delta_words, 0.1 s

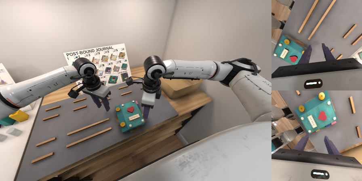R 58 423 257, 0 100 1, 22 0 97, 70. L -185 444 288, 0 100 0, -93 0 38, 48. Base. Camera 527, 0 73 69, 100 0 0

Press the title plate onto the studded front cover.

R right 23 up 7 away 6 ccw 19 B500500500
